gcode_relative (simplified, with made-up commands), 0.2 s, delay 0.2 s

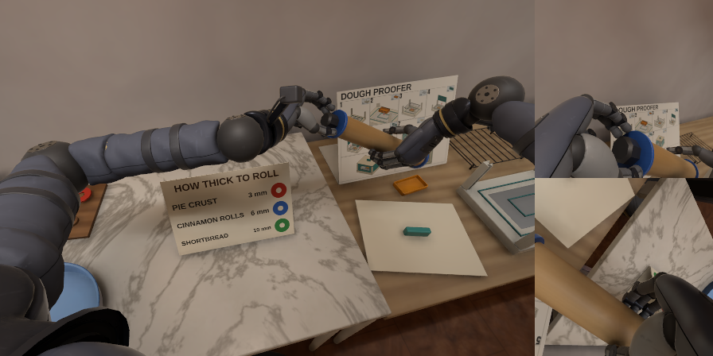R 657 -97 229, 57 66 -49, -69 6 -72, 41, tips 15 18 124, 21 74 125, 4 74 125, -12 75 122, -27 73 109. L 579 41 325, 42 -76 -51, -91 -35 -23, 42, tips 14 -19 125, 23 -75 125, 6 -76 125, -10 -40 66, -22 -39 59. Base. Camera 124 24 659, 61 20 -77, 31 -95 0

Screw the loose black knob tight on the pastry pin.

T1 G91 G1 X0.0 Y0.0 Z0.0 A0.0 B0.0 C0.0 S26.6
T2 G91 G1 X-0.1 Y-0.7 Z0.0 A-6.9 B14.6 C8.8 S31.9
T2 M100 (thumb) 0.9 -6.2 0.0
T2 M100 (index) 0.0 4.1 0.0
T2 M100 (middle) 0.0 4.9 0.0
